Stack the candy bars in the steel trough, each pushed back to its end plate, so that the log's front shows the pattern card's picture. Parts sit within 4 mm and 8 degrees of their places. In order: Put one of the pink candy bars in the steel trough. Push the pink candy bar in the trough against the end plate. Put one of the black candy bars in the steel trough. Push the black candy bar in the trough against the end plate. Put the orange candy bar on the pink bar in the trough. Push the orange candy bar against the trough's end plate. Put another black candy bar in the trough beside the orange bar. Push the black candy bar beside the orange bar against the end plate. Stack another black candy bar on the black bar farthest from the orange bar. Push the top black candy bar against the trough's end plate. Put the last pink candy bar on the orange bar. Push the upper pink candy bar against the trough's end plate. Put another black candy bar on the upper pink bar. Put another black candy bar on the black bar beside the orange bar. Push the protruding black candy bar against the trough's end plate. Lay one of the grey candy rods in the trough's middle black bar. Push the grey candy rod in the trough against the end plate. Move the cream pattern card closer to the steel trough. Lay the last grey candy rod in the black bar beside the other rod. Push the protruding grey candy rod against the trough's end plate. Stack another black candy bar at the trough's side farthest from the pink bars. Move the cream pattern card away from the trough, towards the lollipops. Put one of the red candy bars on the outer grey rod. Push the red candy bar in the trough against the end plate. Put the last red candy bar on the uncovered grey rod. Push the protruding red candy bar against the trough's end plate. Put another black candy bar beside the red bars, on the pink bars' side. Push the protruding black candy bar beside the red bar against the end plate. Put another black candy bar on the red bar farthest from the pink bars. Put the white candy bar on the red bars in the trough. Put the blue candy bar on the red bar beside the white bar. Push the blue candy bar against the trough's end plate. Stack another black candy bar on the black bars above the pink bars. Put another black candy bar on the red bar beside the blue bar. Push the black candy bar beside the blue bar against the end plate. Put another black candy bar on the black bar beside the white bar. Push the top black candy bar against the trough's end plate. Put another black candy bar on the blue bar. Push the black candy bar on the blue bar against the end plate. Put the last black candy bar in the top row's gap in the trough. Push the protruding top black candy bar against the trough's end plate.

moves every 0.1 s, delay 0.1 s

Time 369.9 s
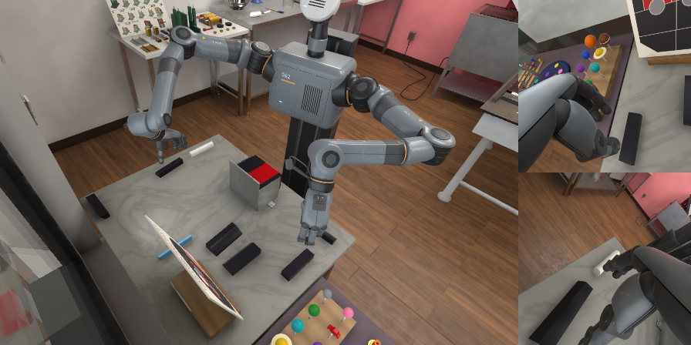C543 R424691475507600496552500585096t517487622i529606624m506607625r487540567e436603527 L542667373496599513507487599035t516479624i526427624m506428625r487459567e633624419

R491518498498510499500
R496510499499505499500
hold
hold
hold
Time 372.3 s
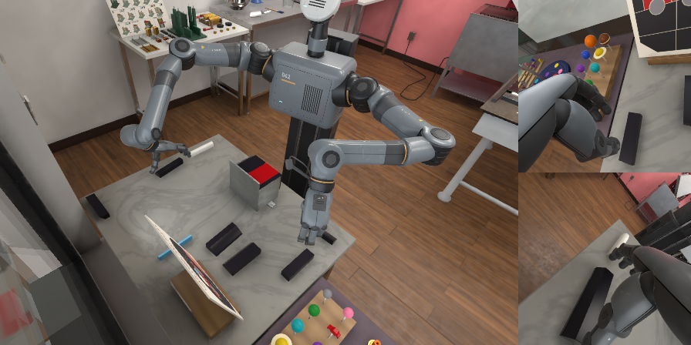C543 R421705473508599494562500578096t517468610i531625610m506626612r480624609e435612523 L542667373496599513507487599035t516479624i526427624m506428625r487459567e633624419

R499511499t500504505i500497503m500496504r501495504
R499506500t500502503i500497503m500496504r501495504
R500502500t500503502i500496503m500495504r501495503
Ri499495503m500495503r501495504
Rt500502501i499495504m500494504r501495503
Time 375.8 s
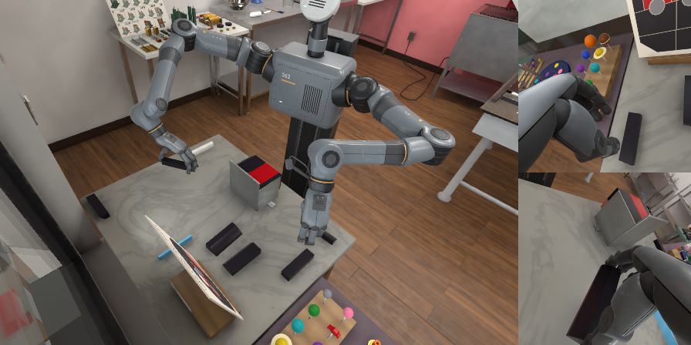C543 R435689458492599490598506479096t517481619i530615619m506613623r482602621e435601539 L542667373496599513507487599035t516479624i526427624m506428625r487459567e633624419

R516487486498518502500e503489508
R516488487498517502500e504487505
R516488487498516501500t500523505i498475508
R515489488499515501500
R515490489499514501500
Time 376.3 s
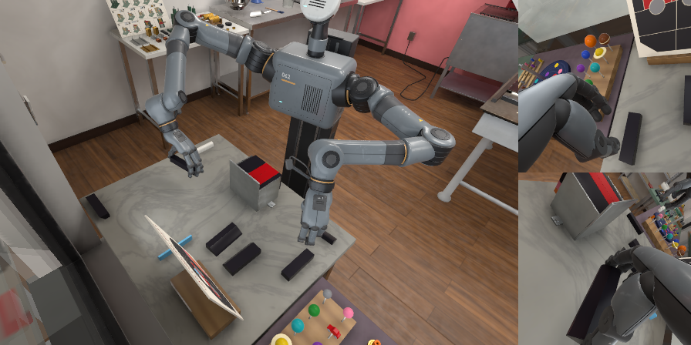C543 R444682450485598490585508447096t517481619i530615619m506613623r482602621e437595543 L542667373496599513507487599035t516479624i526427624m506428625r487459567e633624419

R514491490498512501500
R513492491498511501500
R513492492499511500500
R513492492499510500500
R512493492498509501500
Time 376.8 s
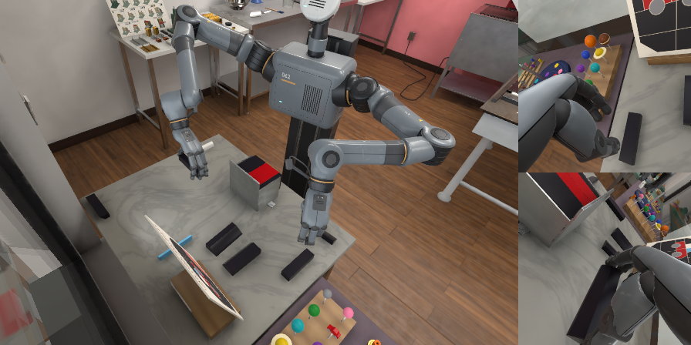C543 R451678445482598492570507429096t517481619i530615619m506613623r482602621e439590544 L542667373496599513507487599035t516479624i526427624m506428625r487459567e633624419

R511494493499509501500
R511494494499509500500
R511494495499508500500
R510495495499507500500t499522504i498473508
R510495495499507500500e500500498
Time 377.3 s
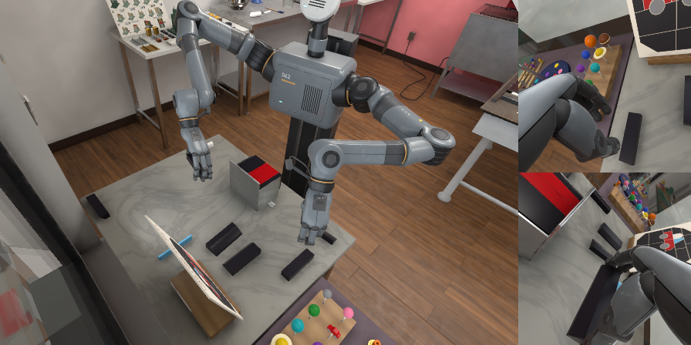C543 R457675441479598493558507419096t517481619i530615619m506613623r482602621e440586542 L542667373496599513507487599035t516479624i526427624m506428625r487459567e633624419

R511495494499507501500e498503499
R511495495499508501500i498475508e498503498
R511495495499508500500e498503498
R512494494498508500500e499504496
R513494494498509500500t500520504i498474508
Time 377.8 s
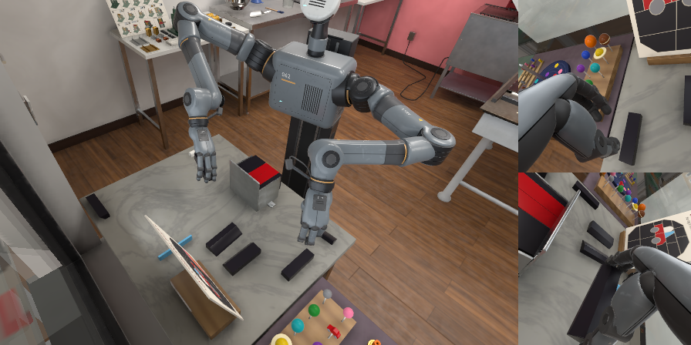C543 R463672438477597495545505411096t517483620i530616619m506614623r482602621e440587541 L542667373496599513507487599035t516479624i526427624m506428625r487459567e633624419

R515494494498509500500
R516494494498510500500
R517494494498510499500
R519494494499511499500
R521493493499513500500t499519504i498473509m500483503
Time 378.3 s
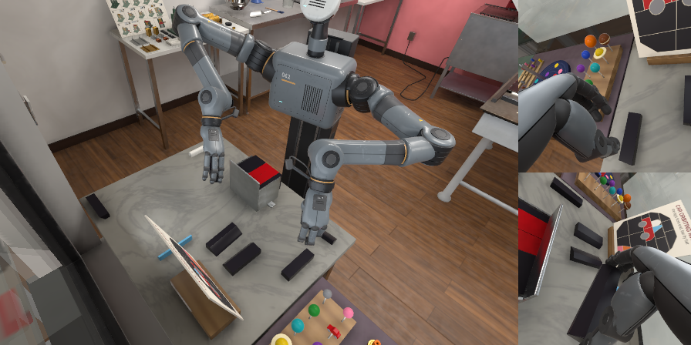C543 R471669435477597495527502404096t517483620i530616619m506614623r482602621e440588537 L542667373496599513507487599035t516479624i526427624m506428625r487459567e633624419

R524493493498514500500
R526493494498514499500i498470509
R528493495498515499500i498473508
R529493495498516499500e511491471
R532494496498517498500e515490468
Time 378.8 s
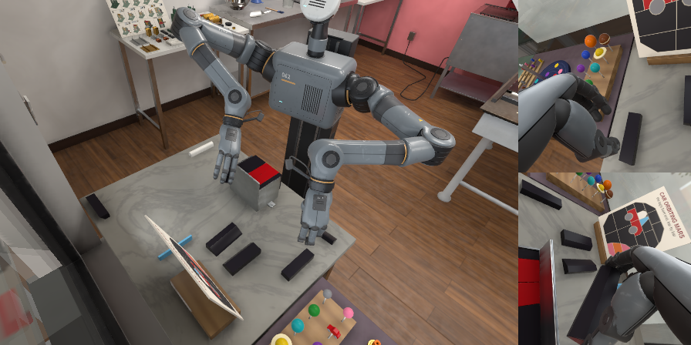C543 R485665431477597499500499400096t516481619i530615620m506613624r482602621e442587525 L542667373496599513507487599035t516479624i526427624m506428625r487459567e633624419

R534495498498517498500e517492466
R536497501498518497500e520493465
R537499503498518497500
R537501507499518497500
R538504510500519496500
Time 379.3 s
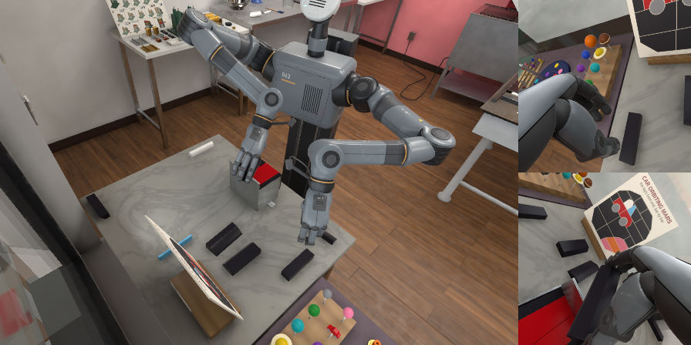C543 R505663431482598502466496406096t516481619i530615620m506613624r482602621e452582506 L542667373496599513507487599035t516479624i526427624m506428625r487459567e633624419

R536508512499519496500
R533511515499518496500e527501472
R528515519500517496500e525503476
R522518520500515497500e520508480
R513521519500512498500e513511484
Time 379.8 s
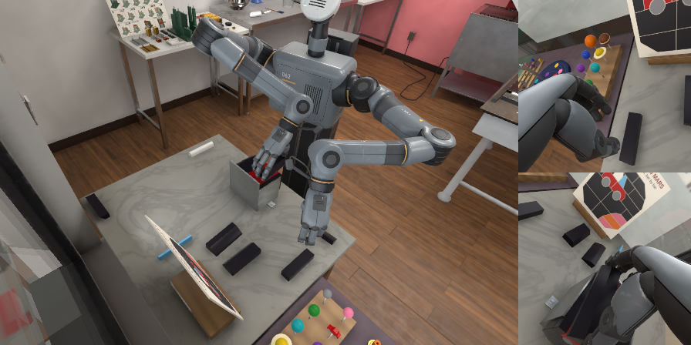C543 R523670440490599506436499423096t516481619i530615620m506613624r482602621e466583489 L542667373496599513507487599035t516479624i526427624m506428625r487459567e633624419

R504520516500510499500e507510489
R500512510501506499500t501520505i498473508m500485502e503505495
hold
hold
Ri498472508
R500500499
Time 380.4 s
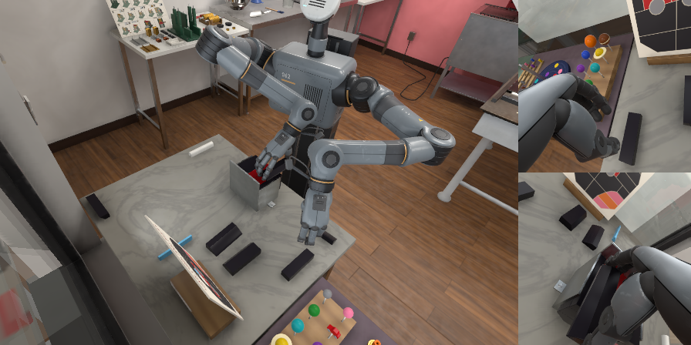C543 R525676445493599508427500432096t517481619i530615620m506613623r482602621e470587484 L542667373496599513507487599035t516479624i526427624m506428625r487459567e633624419

R499502498498498501500
R498504497497497501500
R497506497
R497507497
R499507498
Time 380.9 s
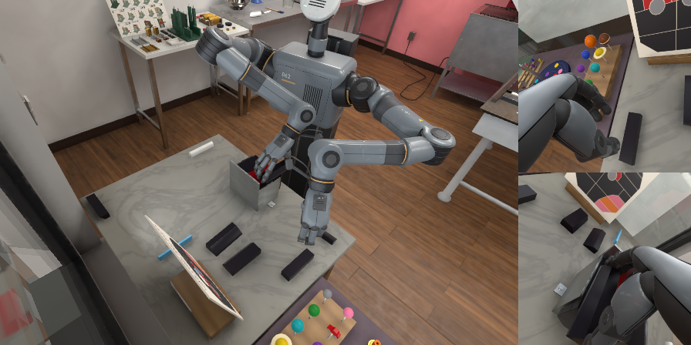C543 R524679444492600505429498430096t517481619i530614620m506613623r482602621e470588484 L542667373496599513507487599035t516479624i526427624m506428625r487459567e633624419

R500506500
R500503501
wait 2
R499501501
hold
R499501502
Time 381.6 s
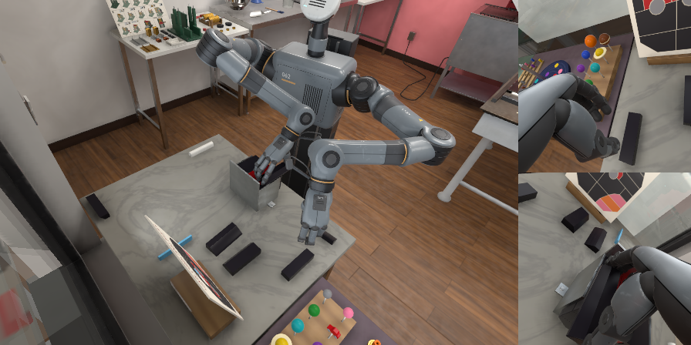C543 R524680444492600505429498430096t517481619i530614620m506612623r482602621e470589483 L542667373496599513507487599035t516479624i526427624m506428625r487459567e633624419

R499502501t500515504i499479507m500490502
R499503501t500505502i500493503m500497501
R499504501t500499500i500501500m500501500r500501500
Rt500499499i500501499m500501499r500502500
Rt500499499i500501499m500501499r500503500
Rt500498498i500501499m500502498r500503500
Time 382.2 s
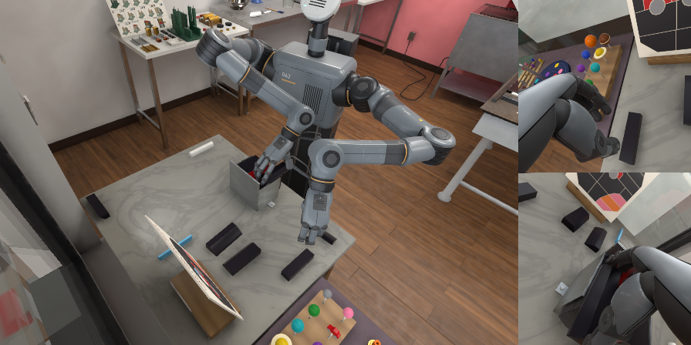C543 R524681444492600505429498430096t517478618i530617618m506615623r482603621e470589483 L542667373496599513507487599035t516479624i526427624m506428625r487459567e633624419

Rt500495497i501505496m500506495r499507498
Rt500490494i501507493m500509492r499512494
R500500501499501501500t500492495i501505495m500506494r498516491
R500498501497502503500i500501499
R500496500494503506500t500499498
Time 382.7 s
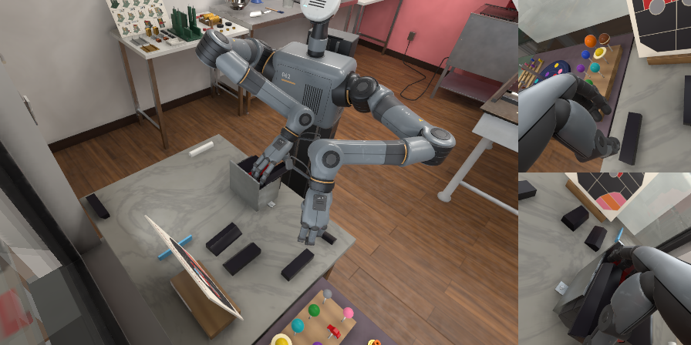C543 R524681444492600505428497430096t517470613i531623612m506622616r481616616e470589483 L542667373496599513507487599035t516479624i526427624m506428625r487459567e633624419

R497494497491503510500
R494492495488502513500i500498500
R492491493487501513500t500501501i500499500
R490490491488501513500e522493494
R490491491490501511500e519493496
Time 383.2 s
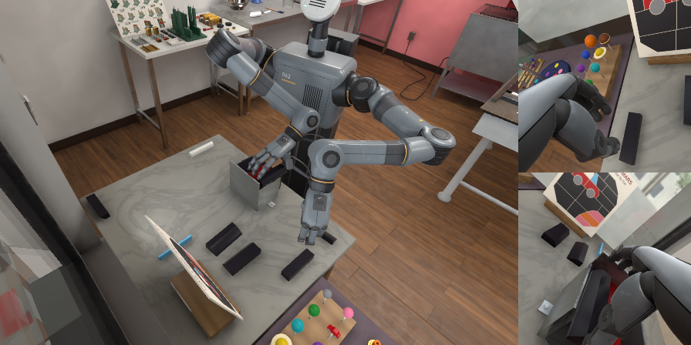C543 R521677442473596488428472436096t517468611i531621614m506623615r480622612e479587479 L542667373496599513507487599035t516479624i526427624m506428625r487459567e633624419

R492493493492500509500t500501501
R495496495494499506500
R497498497496500504500
R497499498
R498500499t500503502
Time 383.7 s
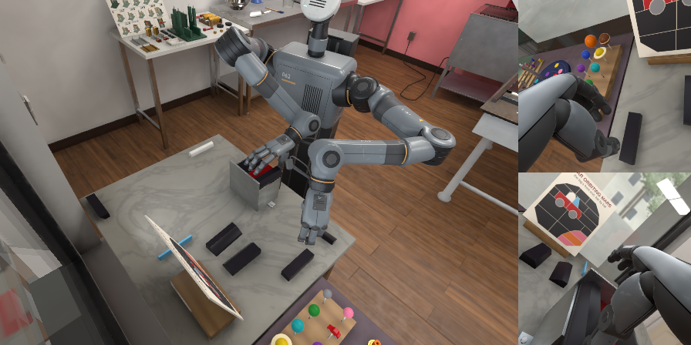C543 R517674438460588475434453442096t517467611i531621613m506623615r480622612e486585478 L542667373496599513507487599035t516479624i526427624m506428625r487459567e633624419

R502499503
R507496506t501504503e510492501
R508490507e514483505
R506485506e507483507
R503489504
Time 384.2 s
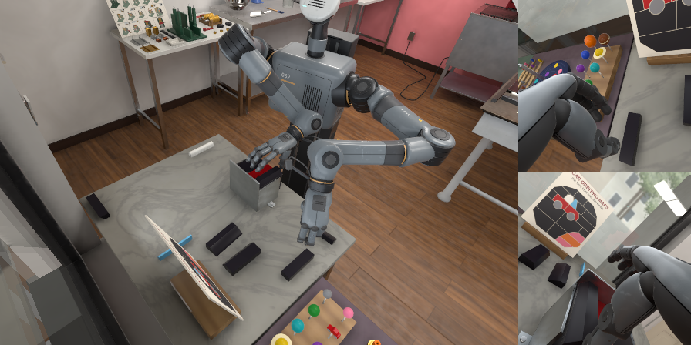C543 R519672440459588474434452442096t517471613i531621614m506623615r480622612e490582478 L542668373496599513507487599035t516479624i526427624m506428625r487459567e633624419

hold
hold
hold
hold
Rt500502501i500498502m500499501r500498500
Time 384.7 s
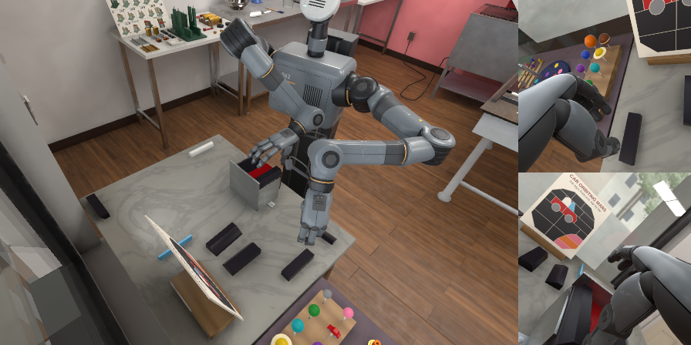C543 R520669440459588475434452442096t517471614i531621614m506623615r480622612e490579480 L542667373496599513507487599035t516479624i526427624m506428625r487459567e633624419

Rt500506504i499493506m500495504r502480504
Rt500512507i499488509m500490507r506438495
Rt500514507i498485508m500487508r506425470
Ri499490505m500489506r504442453
Rr501476464
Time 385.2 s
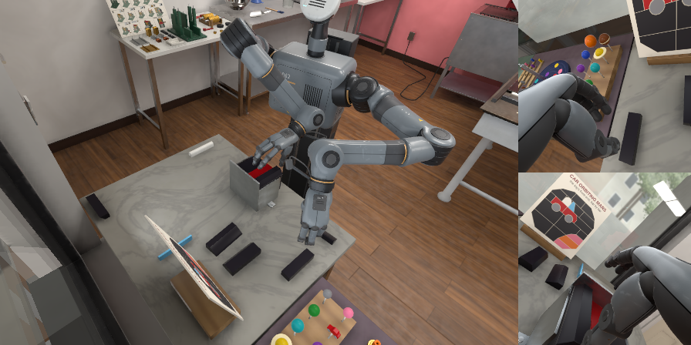C543 R520669441459588475434452442096t517481620i530610621m506614621r486564608e490579480 L542667373496599513507487599035t516479624i526427624m506428625r487459567e633624419

R500500500r500495480
hold
R500500498t500504501i500498501m500497500r500500495
R501498491t500509502i499493501m500491500r500500498
R502496482t500513502i499489501m500488500
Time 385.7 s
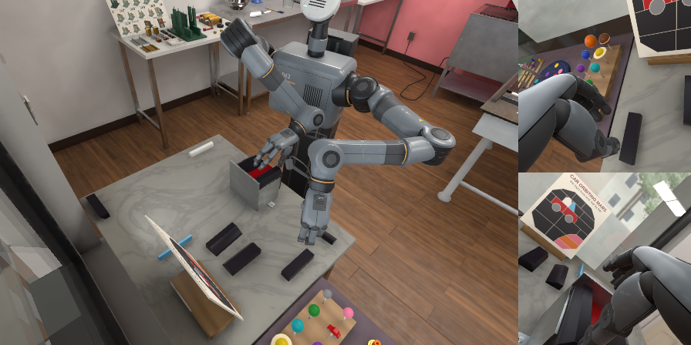C543 R520669440459588475434452442096t517486621i529606624m506607624r487540568e490579480 L542667373496599513507487599035t516479624i526427624m506428625r487459567e633624419

R502497474t500515501i499488500m500488500
R503500470t500510501i499489500m500488500
R503502471i499488500m500488500
R503502476i499488500m500488500
R502501486t500501498i499488500m500488500
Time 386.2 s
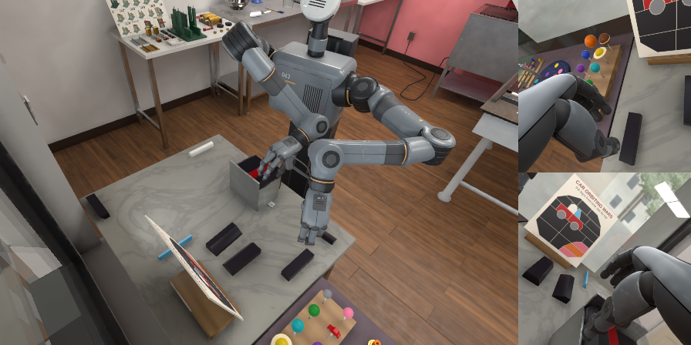C543 R521668427459588475434452442068t517504626i527588625m506589624r487540567e491582478 L542667373496599513507487599035t516479624i526427624m506428625r487459567e633624419

Rt500506499i499488500m500488500
Rt500509499i500495500m500495500
Rt499510500i500495500m500495500
Rt499511500m500497500
Rt500501500i500498500m500499500
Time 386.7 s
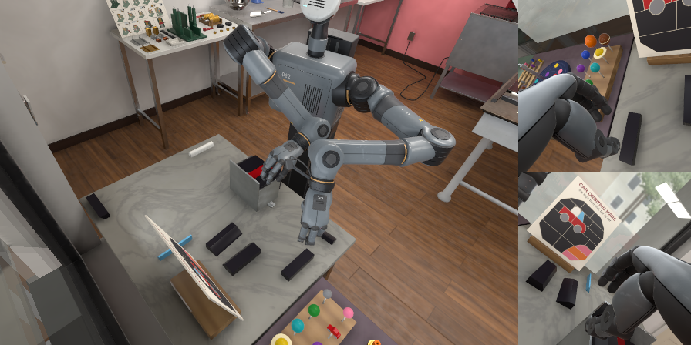C543 R522669423459588475434452442046t517511624i526574625m506575624r487540567e492583477 L542667373496599513507487599035t516479624i526427624m506428625r487459567e633624419

Rt501507499i500495499m500495499r500500499
Rt500503500i500499500m500499500r500499500e502496501 L500499500
R500496501t500505500i500501500r500499500e502493501 L500495500e500496500
R500490500t500503500i500501500m500499500r500500501e500489501 L500490501e500490500
R500484500t501511498i500495499m500495499r500501498e499484500 L500484501e500484500
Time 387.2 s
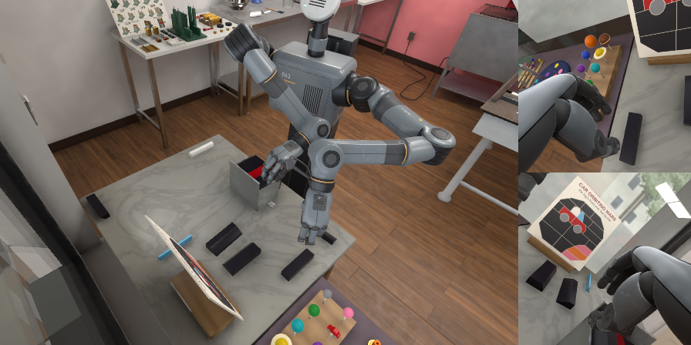C543 R522668423459588475434452442035t517519624i526570625m506571624r487540567e493581477 L542667373496599513507487599035t516479624i526427624m506428625r487459567e633623419

R500479501t500502500i500501500m500501500r500501500e499479500 L500479500e500480500
R500475501e499476501 L500475500e500478500
R500474500e498476502 L500475501e500477500
R500477500i500501500e499478501 L500477500e500479500
R500480500t500499500e499479500 L500479500e500480500
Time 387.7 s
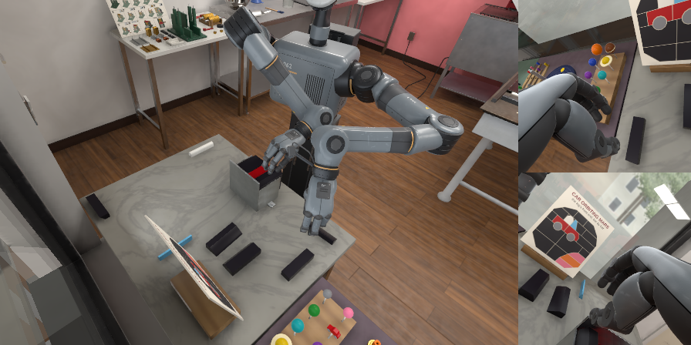C543 R522656423459588475434452442032t517523623i526572624m506572624r487541567e492570478 L542655373496599513507487599035t516479624i526427624m506428625r487459567e633612419

R500480500e500480500 L500480500e500480500
R500479500e499480501 L500479500e500479500
R500482500e500482500 L500482500e500482500
R500482500e500482500 L500482501e500482500
R500482500e500481500 L500482500e500482500
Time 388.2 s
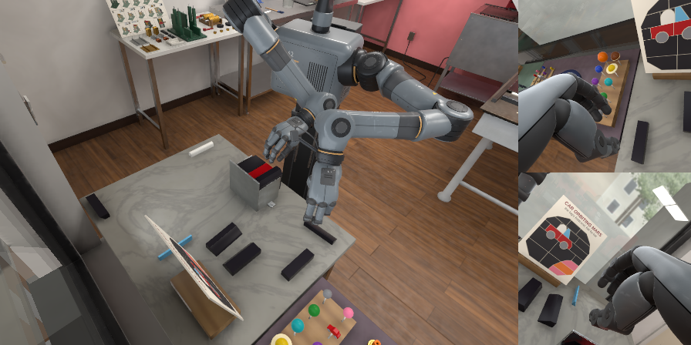C543 R522645423459588475434452442033t517522623i526572624m506572624r487541567e492559478 L542643373496599513507487599035t516479624i526427624m506428625r487459567e633601419

R500481500e499481500 L500481500e500481500
R500483501e500481499 L500483500e500481500
R500480501e500479500 L500480500e500480500
R500478500e499479501 L500478500e500479500
R500481500e499481500 L500481501e500481500
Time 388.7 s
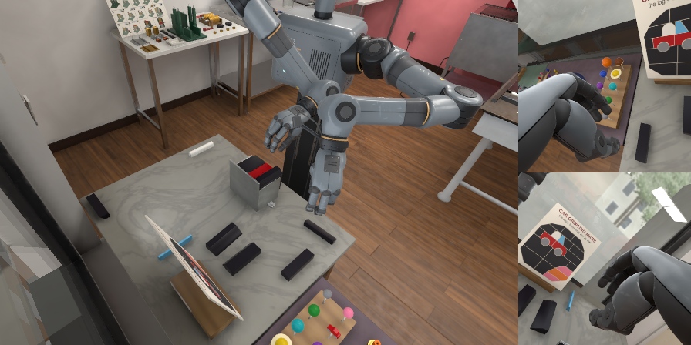C543 R522634423459588475434452442033t517522623i526572624m506572624r487541567e492548478 L542633373496599513507487599035t516479624i526427624m506428625r487459567e633591419

R500483500e500481499 L499482501e500482500
R500482500e501480499 L499482500e500480500
R500485500e501482499 L500485500e500481500
R500490500e501488499 L500490500e500487500
Re500494499
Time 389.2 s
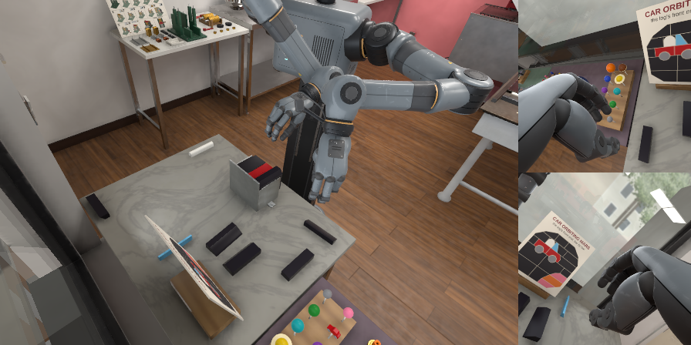C543 R522624423459588475434452442033t517522623i526572624m506572624r487541567e493538477 L542623373496599513507487599035t516479624i526427624m506428625r487459567e633580419

L500499500
hold
hold
hold
R500499501 B500500501
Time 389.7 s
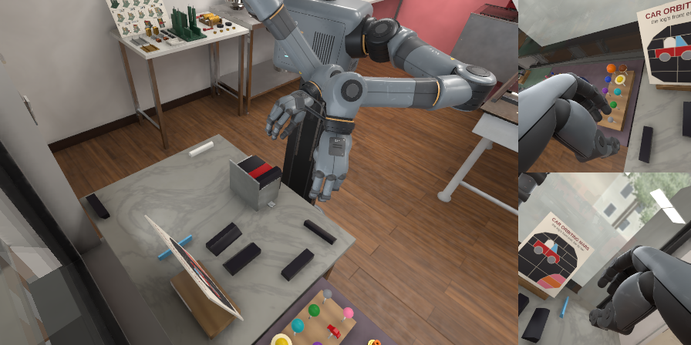C543 R522623423459588475434452442033t517522623i526572624m506572624r487541567e493537477 L542622373496599513507487599035t516479624i526427624m506428625r487459567e633578419

B500500508
B500500521
L501500500 B500500537
R503500499 L503500500 B500500550
R504500499500499500500 L505500500 B500500560
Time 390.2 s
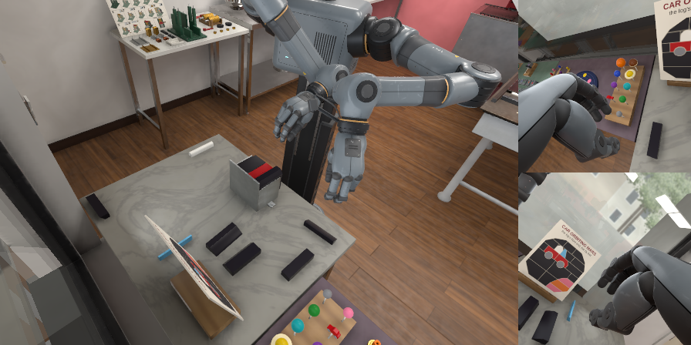C543 R529623420461588472438452437033t517522623i526572624m506572624r487541567e496537473 L553622372495599513499487599035t516479624i526427624m506428625r487459567e639578423

B500500567
R501499501 B500500572
B500500572
B500500570
B500500564
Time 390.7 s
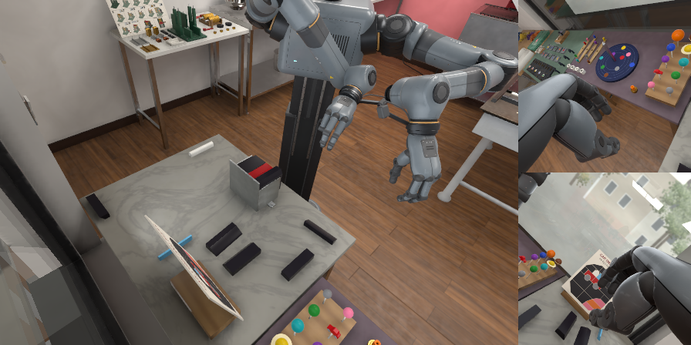C543 R560623415470588462458452423033t517522623i526572624m506572624r487541567e513537458 L596622375491599511473487595035t516479624i526427624m506428625r487459567e665578446

B500500555
B500500544
R498500500 L498499500 B500500530
B500500516
R496500500 L496499499
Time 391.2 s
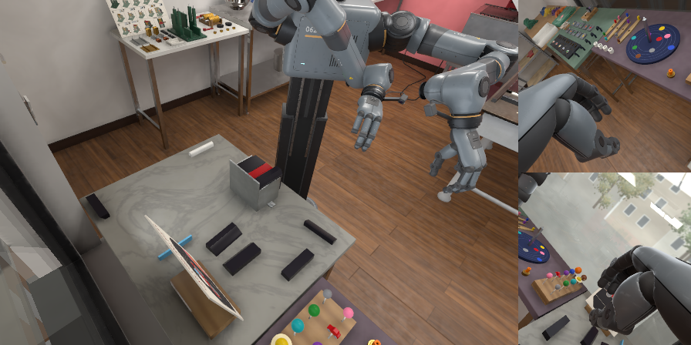C543 R581623416477588458472452417033t517522623i526572624m506572624r487541567e528537449 L623622383489599509457487589035t516479624i526427624m506428625r487459567e679578467

hold
hold
R500499500500501500500
hold
hold
